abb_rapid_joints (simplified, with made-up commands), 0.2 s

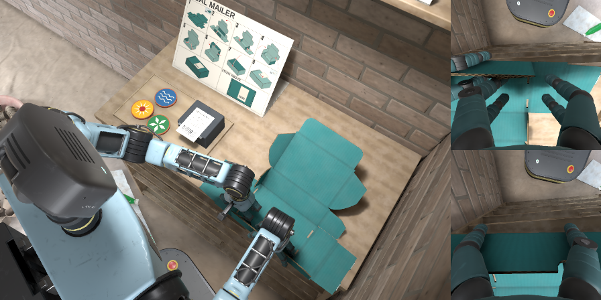R joints 2 4 -18 95 4 -95 -83, 401 -152 813, 2 0 -100, -20 98 0, 112, tips 19 -66 131, 19 66 131, -19 66 131, -19 -66 131. L joints 32 8 -64 87 28 -94 -16, 396 -10 855, 7 2 -100, -22 98 0, 54, tips 19 36 131, 19 -34 131, -19 -36 131, -19 35 131. Torso joints 814. Base. Camera 117 -311 1989, 28 38 -88, 79 -61 -1
T_ROB_R: MoveAbsJ [1.9,3.9,-17.8,95.5,4.1,-94.8,-83.1], v10, fine, tool0;
T_ROB_R: g_MoveTo 111.7;
T_ROB_R: Set_thumb [18.7,-66.1,130.8];
T_ROB_R: Set_index [18.6,66.2,131.2];
T_ROB_R: Set_middle [-18.6,66.3,131.0];
T_ROB_R: Set_ring [-18.6,-66.2,130.9];
T_ROB_L: MoveAbsJ [31.6,7.9,-63.8,86.8,27.6,-93.7,-15.5], v10, fine, tool0;
T_ROB_L: g_MoveTo 53.7;
T_ROB_L: Set_thumb [18.6,36.0,131.4];
T_ROB_L: Set_index [18.6,-33.9,131.4];
T_ROB_L: Set_middle [-18.6,-35.8,131.0];
T_ROB_L: Set_ring [-18.6,34.9,130.8];
Set_torso [814.1];
Set_base [0.0,0.0,0.0];

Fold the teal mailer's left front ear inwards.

T_ROB_R: MoveAbsJ [2.9,3.6,-18.1,93.1,4.1,-94.7,-83.4], v50, fine, tool0;
T_ROB_R: Set_index [18.6,65.3,131.2];
T_ROB_R: Set_middle [-18.6,60.6,132.9];
T_ROB_R: Set_ring [-18.6,-57.3,134.0];
T_ROB_L: MoveAbsJ [33.3,6.8,-61.9,82.5,30.2,-92.5,-18.6], v100, fine, tool0;
T_ROB_L: g_MoveTo 56.5;
T_ROB_L: Set_thumb [18.6,35.6,131.8];
T_ROB_L: Set_index [18.6,-36.8,131.6];
T_ROB_L: Set_middle [-18.6,-35.7,131.1];
T_ROB_L: Set_ring [-18.6,35.1,130.8];
